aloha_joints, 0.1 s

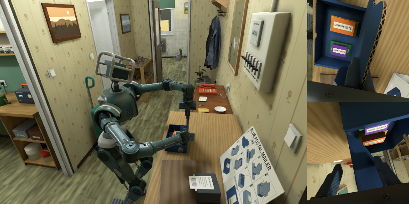R joints 81 47 -86 87 134 -56 -67, 517 -93 131, 1 83 -56, -100 1 1, 62. L joints 99 7 -81 65 94 -102 -31, 521 2 213, 0 -1 -100, 100 -1 0, 2. Torso joints 377. Base. Camera 565 -1049 856, -23 87 -44, 97 22 -7
[1.720, 0.120, -1.406, 1.141, 1.636, -1.784, -0.540, 0.02, 1.409, 0.816, -1.505, 1.511, 2.335, -0.970, -1.169, 0.57, 0.377, 0.000, 0.000, 0.000]

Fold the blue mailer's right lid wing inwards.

[1.706, 0.121, -1.412, 1.141, 1.636, -1.777, -0.543, 0.00, 1.427, 0.798, -1.531, 1.507, 2.331, -0.954, -1.154, 0.57, 0.375, 0.000, 0.000, 0.000]
